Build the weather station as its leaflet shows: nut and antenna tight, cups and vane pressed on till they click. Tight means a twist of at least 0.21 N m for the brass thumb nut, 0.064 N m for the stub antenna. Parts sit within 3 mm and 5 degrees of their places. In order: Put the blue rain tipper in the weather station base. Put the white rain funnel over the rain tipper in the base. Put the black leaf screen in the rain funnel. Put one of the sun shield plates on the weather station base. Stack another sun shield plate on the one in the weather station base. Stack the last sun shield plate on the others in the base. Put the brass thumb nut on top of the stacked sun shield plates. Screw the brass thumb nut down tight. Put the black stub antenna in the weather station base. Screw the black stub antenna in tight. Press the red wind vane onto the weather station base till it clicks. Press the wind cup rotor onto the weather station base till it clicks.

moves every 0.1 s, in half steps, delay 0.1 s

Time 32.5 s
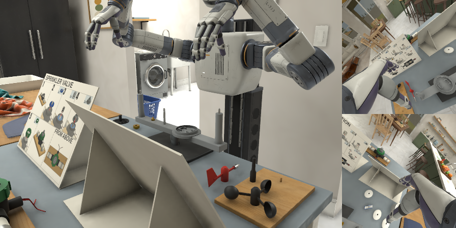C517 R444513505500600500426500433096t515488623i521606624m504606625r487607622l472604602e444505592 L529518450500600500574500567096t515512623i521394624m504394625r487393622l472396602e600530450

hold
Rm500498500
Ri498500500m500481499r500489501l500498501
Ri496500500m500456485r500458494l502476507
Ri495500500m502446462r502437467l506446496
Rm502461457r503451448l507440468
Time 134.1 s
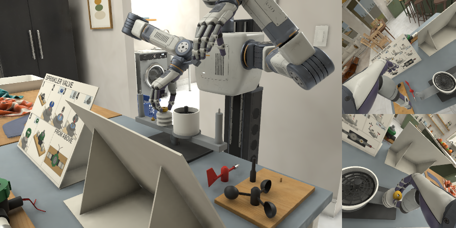C517 R493570497500600499403500475022t515528624i523565625m507566625r490540559l479540554e466498562 L529518450500600500574500567096t515512623i521394624m504394625r487393622l472396602e600530450

R500500502502500500500t500498500i500502500m500502500r500500502
R500500502502440500500t500496500i500504500m500504500
R500500502500398500500t500496500
R500500502500380500500
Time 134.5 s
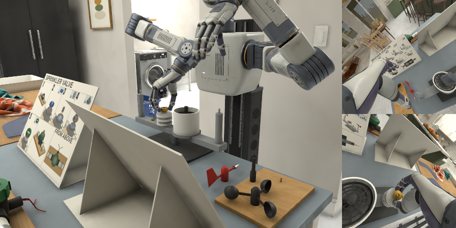C517 R493570497500600500405500468029t515525624i524568625m507570625r490540561l478540555e462497566 L529518450500600500574500567096t515512623i521394624m504394625r487393622l472396602e600530450

R500498500500376498500t500498500i500502500r500500502l500500502e428506592
R500500500500376498500l501499502
R500498500498382498500t500498500i500502500r500500502l501499503
R500500502498394498500m499501500r500500502l500500502e458518570
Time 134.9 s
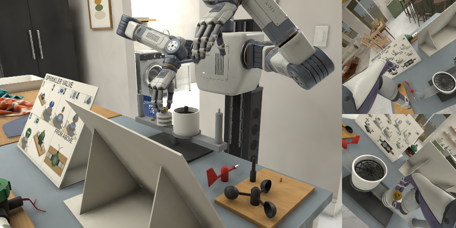C517 R493570497500600501457501410033t515523624i524571625m507571625r490540563l479539557e450500582 L529518450500600500574500567096t515512623i521394624m504394625r487393622l472396602e600530450

R498498500498404498500t500503500i500498500m499497500r500500503l500500502
R498498498496430500500t501504500i500496500m500495500
R500498498496456498500
R500500498498486498500t500503500i500496500m500495500
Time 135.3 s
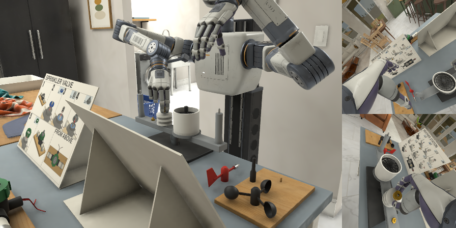C517 R493569497499600500512500401028t515525624i524569625m506568625r490540566l479539559e446503590 L529518450500600500574500567096t515512623i521394624m504394625r487393622l472396602e600530450

R500500500500510498500t500503500i500496500
R500502500500544500500t500498500i500496500m499500500
R500502500502574500500t500502499i500501500m500498499
R502502500500594500500t501507498i499499499m500496498r500501498l500501498
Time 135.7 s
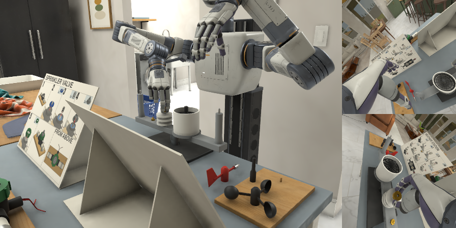C517 R493570497500600500499500400025t515525624i524565625m506566626r490540566l479539559e448501587 L529518450500600500574500567096t515512623i521394624m504394625r487393622l472396602e600530450

R502498500500606500500t501512498i499497499m500494498r500500497l501500497
R500498500500616502500t501510498i499496499r500500497l501500497
R500498498500618502500i500495499m500493498r500500497l501501497
R500498498500618502500t501509498m500492498r500500497l501500498
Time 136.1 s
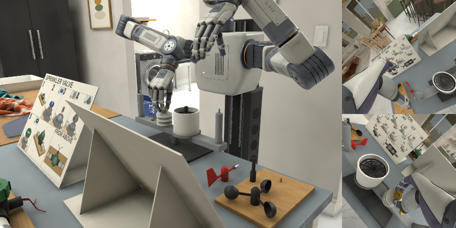C517 R493570497501600500434500425022t515528624i523566625m506566625r490540563l479539556e457496573 L529518450500600500574500567096t515512623i521394624m504394625r487393622l472396602e600530450

R500500500500620502500r500500497l500500498
R502500500502602500500t501506499i499498500m500496499r500500499l500500499
R502498500502564500500t500501500i499500500m500500499r500500501l500500501e534516458
R502498500502508500500t500498500i500502500m500502500
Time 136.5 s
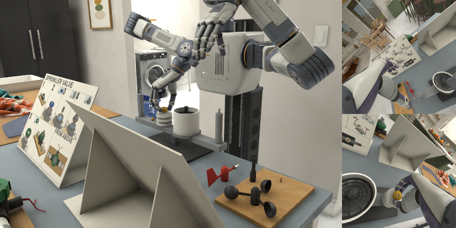C517 R493570497500600499401500487023t515528624i524565625m507566626r491540560l479540554e468498561 L529518450500600500574500567096t515512623i521394624m504394625r487393622l472396602e600530450

R500500502500444500500t500496500i500504500m500504500r500500502e462514532
R500500502500400500500i500504500
R500500502500382500500
R500500500500378500500m500502500r500500501l500500501
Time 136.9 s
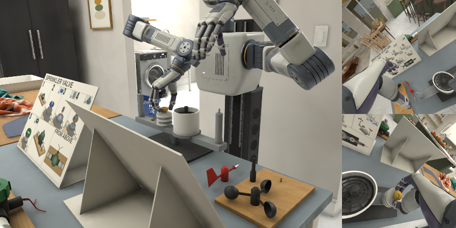C517 R493570497500600500413500451030t515524624i524570625m507570626r491540562l479539556e458500570 L529518450500600500574500567096t515512623i521394624m504394625r487393622l472396602e600530450

R500500500500376498500t500498500i500501500r500500502l500500502
R500500502500382498500i500501500
R498500502498392498500i500501500r499500502l500500502
R498500500498402498500l500500502
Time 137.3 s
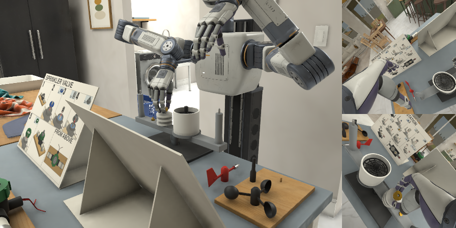C517 R493570497500600501473501404034t515523624i524571625m507571626r491540564l479539558e447505586 L529518450500600500574500567096t515512623i521394624m504394625r487393622l472396602e600530450

R498498498496434498500r500500502
R500498496496468498500
hold
hold
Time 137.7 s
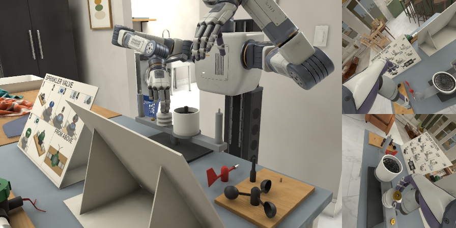C517 R493569497500600499511499401034t515522624i524571625m507572626r490540566l479539559e444508590 L529518450500600500574500567096t515512623i521394624m504394625r487393622l472396602e600530450

R500500500500500500500
hold
R500500502500498500500t500504500i500495500m500494499
R500500500500490500500
R500500500i500495500m500494499
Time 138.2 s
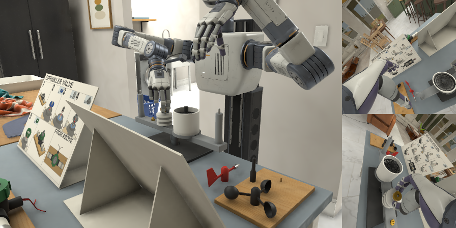C517 R493569497500600499514499401027t515525624i524568625m507567625r490540566l479539559e444508590 L529518450500600500574500567096t515512623i521394624m504394625r487393622l472396602e600530450

R500500500502502500500t500503500i500496500m500496500
R500500500502528500500t500501500i500499500m500499500
R500500500502560500500t501505499i500499499m500498499r500501498l500500498e514484476
R500500500500588500500r500500497
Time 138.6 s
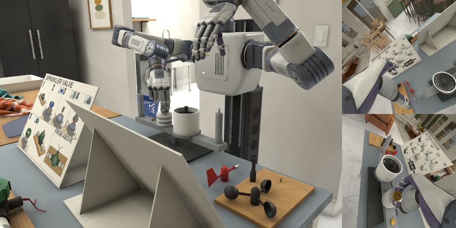C517 R493570497501600500498500400024t515526624i524565625m507566625r490540566l479539559e445507588 L529518450500600500574500567096t515512623i521394624m504394625r487393622l472396602e600530450

R502500500500606502500t501504499l501500497
R500500500500614502500t501504499i499498500m499496499r500500497
R500500500500618502500t501505499i499497500r500500497l501501498
R500500500500618502500t501506499m499495498r500500497l500500498
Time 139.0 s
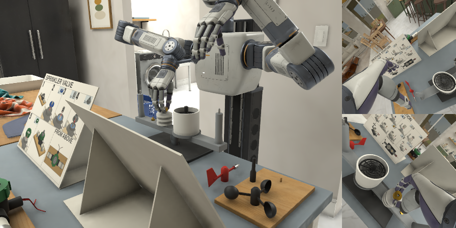C517 R493570497501600500432500426023t515527624i524565625m506566625r491540562l479540556e454502575 L529518450500600500574500567096t515512623i521394624m504394625r487393622l472396602e600530450

R500500500500618502500t501507499i499496499m500495498r500500497l500500498
R500500502502612500500t500506499i500497499m500496498
R502500502502580500500t500502500i500499500m500499500r500500501l500501500
R502500502502534500500t500499500i500502500m500501500l500500501
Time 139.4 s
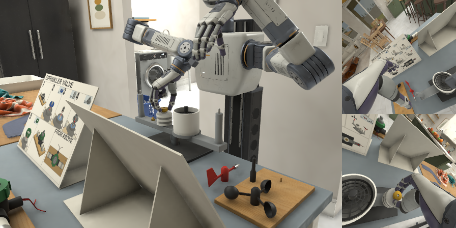C517 R493570497500600500401500488023t515528624i524565625m506566625r491540560l479540554e465503561 L529518450500600500574500567096t515512623i521394624m504394625r487393622l472396602e600530450

R500500502500468500500t500496500i500503500m500503500
R500500502500416500500t500496500i500504500m500504500
R500500502500384500500t500498500m500503500
R500500500500376500500t500499500i500503500m500502500r500500502l500500502
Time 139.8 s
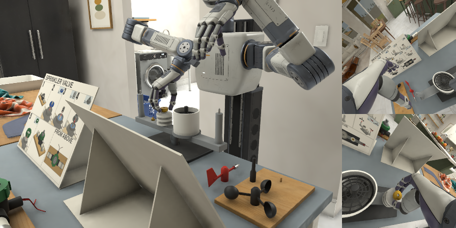C517 R493570497500600500413500450031t515524624i524570625m506571625r491540561l479540555e459502568 L529518451500600500574500567096t515512623i521394624m504394625r487393622l472396602e600530450

R500500500500376500500t500499500m500501500r500500503l501499502
R500500500498380498500t500498500r499501503l501499503e440520592
R500498500498386498500r500500502l500500502
R498498500498396498500r500500502l500500502e466512564
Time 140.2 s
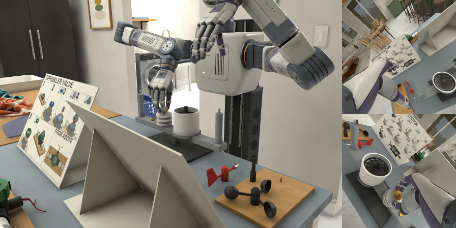C517 R493570497500600501474501403034t515523624i524571625m506571625r490540564l479539558e447505584 L529518451500600500574500567096t515512623i521394624m504394625r487393622l472396602e600530450

R498498500498414500500t500504500i500495500m500495500
R498498498496444498500l500500501
R500500498498474498500i500495500m500495500
R500500500500502498500t500503500i500496500m500496500
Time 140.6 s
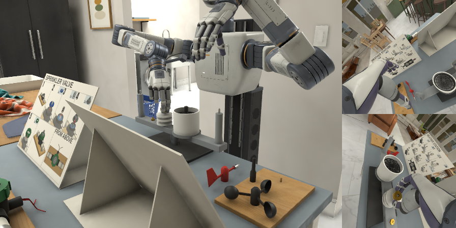C517 R493570497500600500516500401026t515526624i524566625m506567625r490540566l479539559e444508590 L529518450500600500574500567096t515512623i521394624m504394625r487393622l472396602e600530450

R500500500500530500500t500501500i500499500m500499500
R500500500500564500500t500505499i499498499m500498499r500500499l500500499e514486476
R500502500500590500500t501509498i499497499m500495498r500500497l500500497
R500500500500608500500t501510498i499496499m500494498l501500497
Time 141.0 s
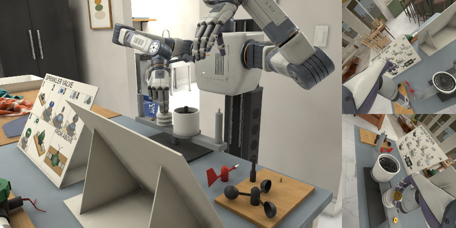C517 R493570497501600500481500402023t514528624i523565625m506566625r491540564l479539558e447505586 L529518450500600500574500567096t515512623i521394624m504394625r487393622l472396602e600530450

R500500500500616502500t502510498i500495499m500492498r500500497
R500500500500618502500i499494499r500500497l501501498
R500500498500618502500m499492497l500500498
R500500500502618502500r500500497l500500498
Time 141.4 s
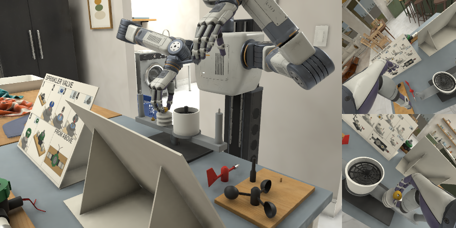C517 R493570497501600499418500442022t515528624i523564625m506565626r491540561l479540555e457502570 L529518450500600500574500567096t515512623i521394624m504394625r487393622l472396602e600530450

R502500500502610502500t501507498i500497499m500495498r500500498l500500499
R502500502502576500500t500502500i500499500m501499500r500500501l500500501
R502500502500526500500t500499500i500502500m501502500
R500500502500462500500t500497500i500504500m500503500
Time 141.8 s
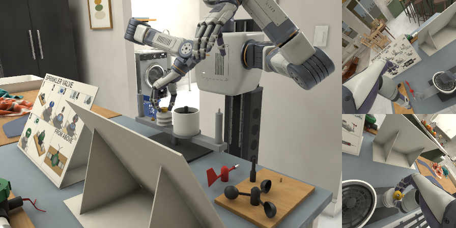C517 R493570497500600499400500490024t515527624i524565626m507567626r491540561l479539555e465503560 L529518450500600500574500567096t515512623i521394624m504394625r487393622l472396602e600530450

R500500502500412500500t500495500i500506500m500506500
R500500500500384500500t500495500i500506500m500506500r500500502l500500502
R500500500500378500500i500503500m500503500
R500500500500378500500r500500502
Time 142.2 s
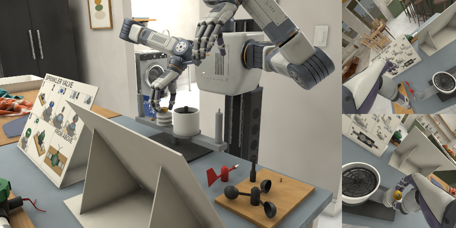C517 R493570497500600500427500432035t515522624i524572625m507573626r491540563l479539557e455502573 L529518451500600500574500567096t515512623i521394624m504394625r487393622l472396602e600530450

R500498502500380500500r500500502l500500502e442518590
R500498502498388500500m499499500e456514578
R498498500498398498500r499500502l500500502
R498500498498418498500t500505500i500495500m500494499e480514538
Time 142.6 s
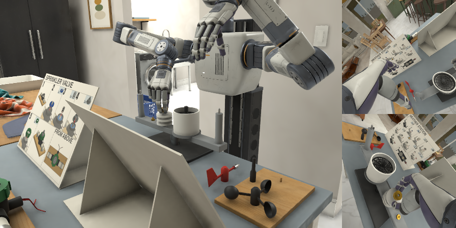C517 R493570497499600501492501400035t515522624i524572625m506572626r490540565l478539559e446505587 L529518451500600500574500567096t515512623i521394624m504394625r487393622l472396602e600530450

R498498496498446498500r500501501
Ri500495500m500495500
R500500500500502498500t500504500i500495500m500496500
R500500502500534500500t500502500i500499500m499500500e504498492
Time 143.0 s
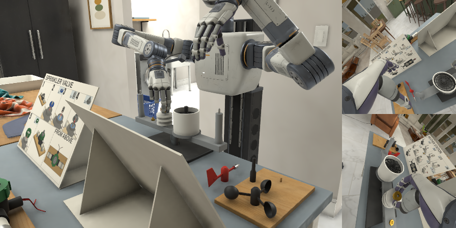C517 R493570497500600500515500401025t515526624i524565626m506566625r490540566l478539560e445507590 L529518450500600500574500567096t515512623i521394624m504394625r487393622l472396602e600530450

R500500502500568500500t501506499i499498499m500498499r500500498l501500498
R502500500500594500500t501510497i499496498m500496498r500500497
R500500498500608500500i499495498m500494497l501500497
R500500498500614500500t501510498i499493499m500493498r500500497
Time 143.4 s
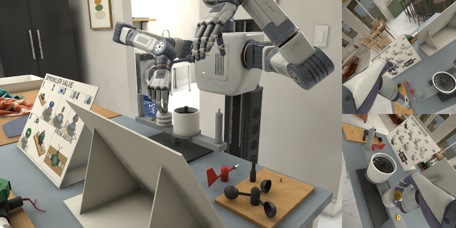C517 R493570497501600500461500408022t515529624i524565625m506566625r491540563l479539557e449503582 L529518450500600500574500567096t515512623i521394624m504394625r487393622l472396602e600530450

R500500498500618502500l500500498
R500498500500620502500t501510498r499500497l500500498
R500500500502618502500r499500497l500500498
R500500500502608500500t501507499i499496499m500496499r500500499
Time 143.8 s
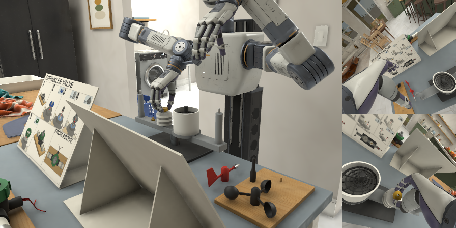C517 R493570497500600499408500461022t515528624i524564626m506565625r490540560l479539555e461501566 L529518450500600500574500567096t515512623i521394624m504394625r487393622l472396602e600530450

R502500502502572500500t500502500i500499500m500499500r501500501l500500501
R502500502500520500500t500498500i500502500m500502500
R500500502500456500500t500496500i500504500m500503500
R500500502500408500500t500494500i500507500m500505500r500500501
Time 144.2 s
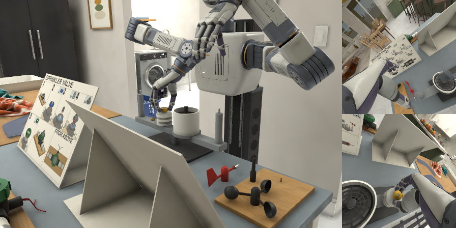C517 R493570497500600500402500481026t514526624i524567626m506568626r491540561l479539555e464502562 L529518450500600500574500567096t515512623i521394624m504394625r487393622l472396602e600530450

R500500502500384500500i500506500m500505500r499500502l500500502
R500500502500376500500i500503500m500503500r499500503
R498500500500376500500r499501503
R500500500500380500500t501500500r500500502l500500502e440522590
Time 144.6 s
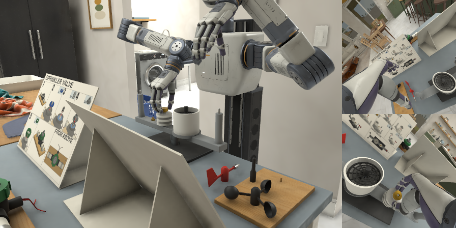C517 R493570497500600501444500417036t514522624i524572626m506572626r490540564l478539557e452503577 L529518450500600500574500567096t515512623i521394624m504394625r487393622l472396602e600530450

R500500500498390498500m500499500r500500502e458514574
R500500500498398498500
R498498498496426498500l501500501
R498498498498460498500
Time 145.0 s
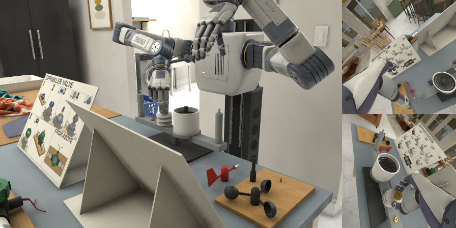C517 R493570497499600500506500400035t515522624i524572626m506572626r490540566l478539559e445506589 L529518451500600500574500567096t515512623i521394624m504394625r487393622l472396602e600530450

hold
hold
hold
R500500500500492500500t500505500i500493500m500494500e500496502
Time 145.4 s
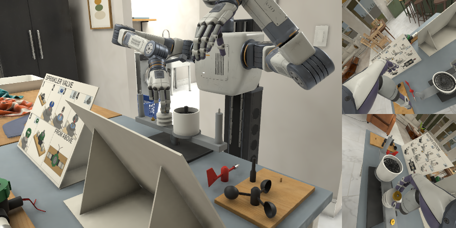C517 R493570497500600500511500401035t515522624i524572626m506572626r490540566l479539559e445507589 L529518450500600500574500567096t515512623i521394624m504394625r487393622l472396602e600530450

R500500500500488500500
R500500500500498500500t500505500i500493500m500494500
R500500500500518500500t500505500m500496500
R500502500500550500500t500502499i500498499m500498499e508494484
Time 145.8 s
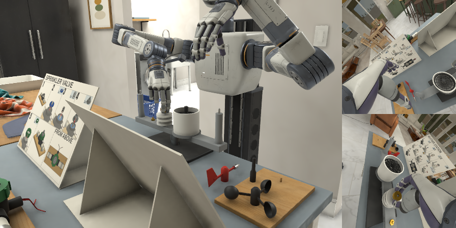C517 R493570497500600500511500401024t515526625i524565626m507566626r490540566l479539559e445506589 L528518450500600500574500567096t515512623i521394624m504394625r487393622l472396602e600530450

R502502500500580500500t501506498i499496498m500496498r500500498l500500499
R502502500500602500500t501509497i499495498m500495497r500500497l500500497
R500500500500612500500t502510498i499495499
R500500500500616502500t502510498i499494499m499494498r500500497l501500497
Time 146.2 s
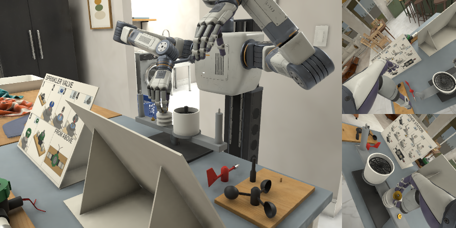C517 R493570497501600500453500412022t515528624i524564625m507565625r490540563l479539557e450503580 L529518450500600500574500567096t515512623i521394624m504394625r487393622l472396602e600530450

R500498500500618502500t502510498r500500497
R502500500502618502500l501501498
R502500500502618500500t501509498r500500498l500500498
R502500500502592502500t500504499i500498499m500498499r500500499l500500499
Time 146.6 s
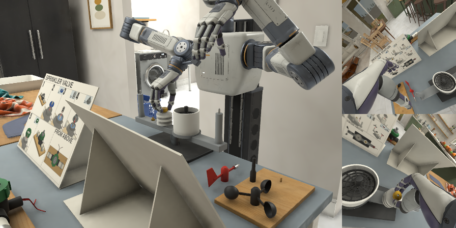C517 R493570497500600499405500470022t515528624i524564626m506565625r490540560l479540554e462501564 L529518450500600500574500567096t515512623i521394624m504394625r487393622l472396602e600530450

R502500502502552502500t500499500i500501500m500501500r500500501l500499501
R502500502502488500500t500497500i500503500m500503500
R500500502502430498500t501495500i500504500m500504500
R498500502500392500500i500507500m500505500r500500502l500500502
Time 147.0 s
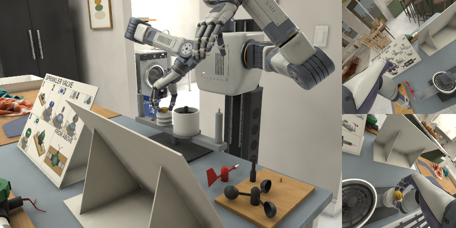C517 R493570497500600500404500473028t515525624i524567626m506569625r490540561l479539555e463501563 L529518450500600500574500567096t515512623i521394624m504394625r487393622l472396602e600530450

R498500502500380500500t500497500i500505500e432496588
R500500502500376500500r500500502l500500502
R502500500500378498500r500500502l500500502
R500500500498384498500r500500502e446524584
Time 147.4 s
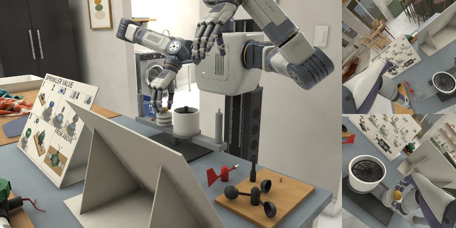C517 R493570497500600501453501412035t515522624i524572626m506572625r490540564l478539558e451503580 L529518450500600500574500567096t515512623i521394624m504394625r487393622l472396602e600530450

R498498500498396498500r500500502l500500502e464514566
R498498500498408500500t500504501i499494500m500495500
R500498498498434498500
R500500498498464498500t500505500i500494500m500495500
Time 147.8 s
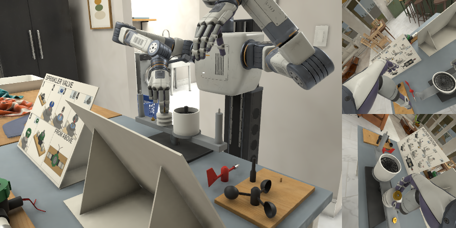C517 R493570497499600500512500401029t515524625i523568626m506569626r490540566l478539559e445506589 L529518451500600500574500567096t515512623i521394624m504394625r487393622l472396602e600530450

R500500498500496498500t500506500i500496500m500495500
R500500500500520500500t500505499i500498499m500498499
R500500500500554500500t500509498i499496499m500497499r500501498l501500498e510484484
R500500500500580500500t501513496i499495498m500495497r500500497
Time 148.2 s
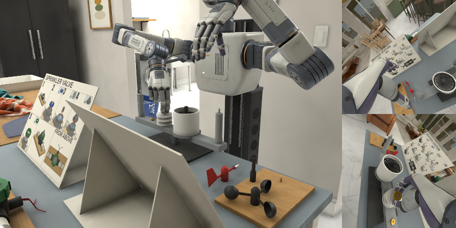C517 R493570497500600500502500400023t515528625i524565625m506566625r490540565l479539559e446505589 L529518451500600500574500567096t515512623i521394624m504394625r487393622l472396602e600530450

R500500498500600500500t502511497l501501497
R500500498500610500500t502512497i499493498m500493498r500500497
R500498498500618502500r500500497l501500498
R500498500500618502500t501512497r500500497l500500498
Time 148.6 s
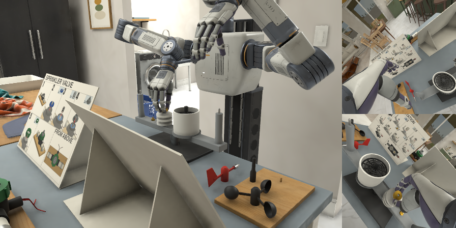C517 R493570497501600500437500423022t515528624i524565625m506566625r491540561l479540556e453501576 L529518450500600500574500567096t515512623i521394624m504394625r487393622l472396602e600530450

R500500500500618502500
R500500500500620500500t501511497i499494499m500495498r500500498l500500498
R500500500502590500500t500505499i500497499m500498499r500500499l501500500
R502500502502550500500t500499500i500501500m500501500r500500501l500500501
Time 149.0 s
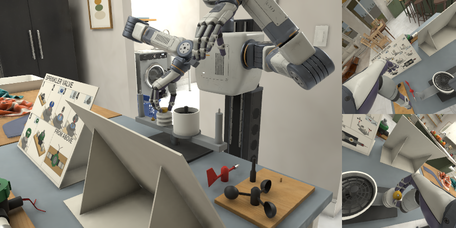C517 R493570497500600499401500485022t515528624i524565625m506566625r491540559l479540554e465501561 L529518450500600500574500567096t515512623i521394624m504394625r487393622l472396602e600530450

R500500502502486500500t500497500i500503500m500502500
R500500502500430500500t500495500i500504500m500504500l500500501
R498500502500392500500t500495500i500505500m500505500r500500502l500500502
R500500502500380500500
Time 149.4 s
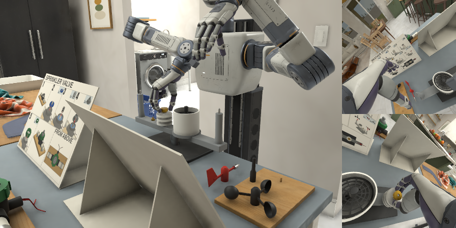C517 R493570497500600500411500455031t515523624i524569625m506570625r491540561l479540555e460500567 L529518450500600500574500567096t515512623i521394624m504394625r487393622l472396602e600530450

R500500500500378500500m500502500r500500502
R500500500500378498500r499500502l500500502e436516594
R500500500498382498500
R500498502498394498500r500500502l500500502e462512570
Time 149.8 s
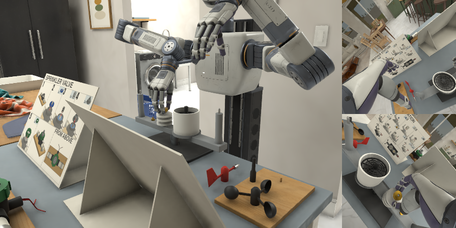C517 R493570497500600501470501405035t515522624i524572625m506572625r490540564l478540558e449503583 L529518450500600500574500567096t515512623i521394624m504394625r487393622l472396602e600530450

R500498500498408498500t500505500i500495500m500495500r500500502l501499502
R498498498498434498500
R500498498498464498500t500505500i500495500m500495500
R500500500498494498500t500504500i500495500m500495500
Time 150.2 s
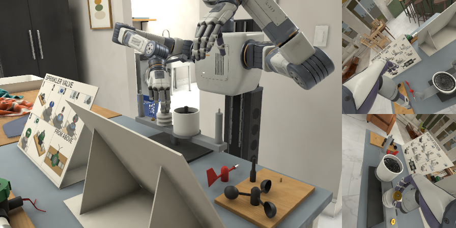C517 R493570497500600500516500401026t515526624i524567625m506567625r490540566l479539560e445506590 L529518450500600500574500567096t515512623i521394624m504394625r487393622l472396602e600530450

R500500500498520500500t500502499i499499499m500499499
R500500500500554500500t501507498i499498499m500498498r500501499l500501498e512488480
R500500500502580500500t501510497i499497499m500496498r500500497l500500497
R500500498500600500500t501507499m500496499l501500497
